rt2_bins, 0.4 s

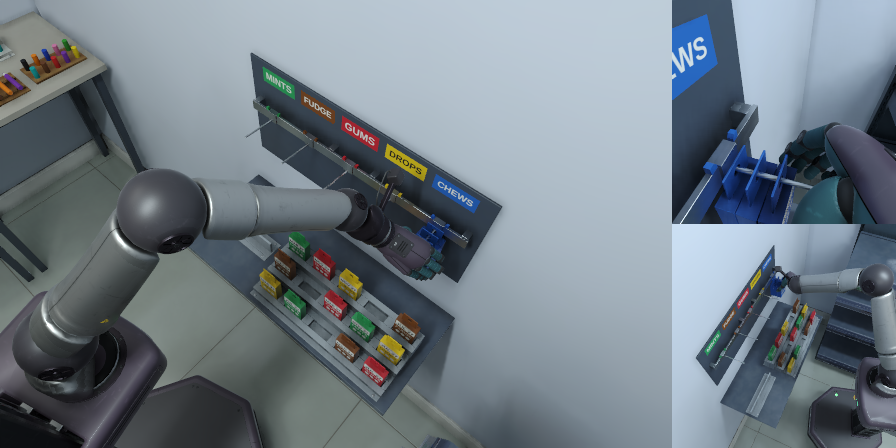R 545 -457 318, 53 -15 -84, -27 -96 0, 67, tips 15 6 124, 21 88 126, 4 88 126, -12 88 121, -27 89 109. Base. Camera 6 -471 1144, 52 20 -83, 42 -91 4

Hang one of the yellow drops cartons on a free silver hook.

0 100 136 142 128 128 130 77 128 128 128 128 128 128 128 128 128 128 128 128 128 129 128 128 128 128
